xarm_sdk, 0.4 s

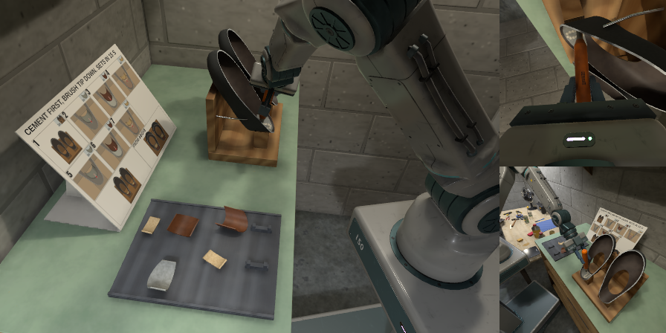R 275 -483 207, -12 -71 -69, 94 -31 16, 25. Camera 501 311 665, -17 -73 -66, -98 19 4
arm.set_servo_cartesian([274.8, -482.8, 207.5, 166.9, 44.9, 62.1])
arm.set_gripper_position(193)

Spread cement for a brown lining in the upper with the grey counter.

arm.set_servo_cartesian([252.3, -475.7, 207.9, 166.9, 44.7, 62.2])
arm.set_gripper_position(4)
